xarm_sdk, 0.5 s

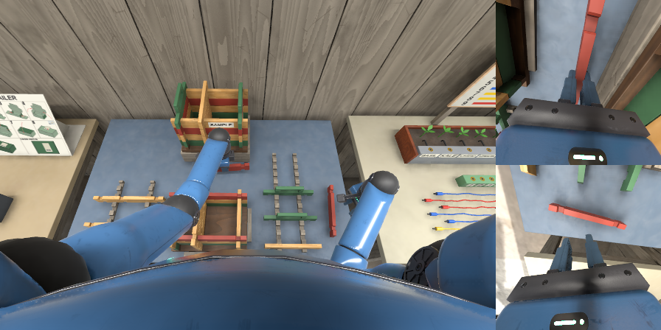R 349 -383 153, 0 0 -100, 95 31 0, 29. L 551 101 88, 1 0 -100, 100 8 1, 14. Base. Head 0 62. Camera 95 0 967, 47 0 -88, 0 -100 0
right.set_servo_cartesian([348.7, -383.5, 153.2, 179.8, -0.2, 108.2])
right.set_gripper_position(258)
left.set_servo_cartesian([551.3, 101.0, 87.8, 179.6, 0.1, 94.4])
left.set_gripper_position(122)
base.move(0.0, 0.0, 0.0)
head.move(0.1, 62.0)

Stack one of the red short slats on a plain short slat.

right.set_servo_cartesian([365.7, -369.1, 108.1, 179.6, 0.0, 146.6])
right.set_gripper_position(294)
left.set_servo_cartesian([496.1, 143.2, 173.5, 179.9, 0.1, 114.7])
left.set_gripper_position(0)
base.move(-0.1, -0.2, 0.0)
